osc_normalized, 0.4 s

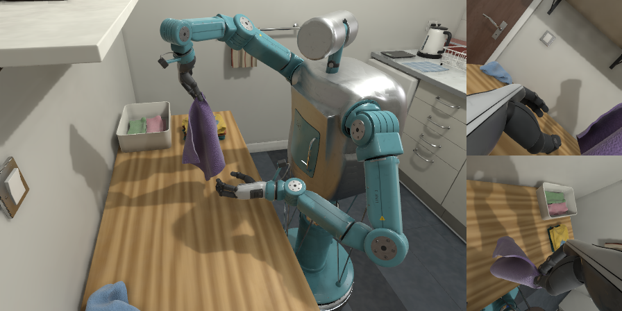R 497 -95 388, -48 33 -82, 21 -86 -47, 0, tips 18 41 123, 22 51 126, 4 44 123. L 448 88 175, 50 -86 -9, -87 -50 0, 47, tips 15 -16 124, 21 -78 125, 4 -78 125. Base. Camera 604 815 772, -20 -80 -56, -97 24 0

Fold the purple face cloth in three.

[0.000, 0.000, 0.000, 0.000, 0.000, 0.000, 1.00, 0.000, 0.000, 0.000, 0.000, 0.000, 0.000, 0.000, 0.000, 0.000, 0.184, -0.044, 0.044, 0.034, 0.011, -0.135, 0.17, 0.001, -0.043, -0.004, 0.000, 0.024, -0.003, -0.002, 0.016, -0.003, 0.000, 0.000, 0.000]
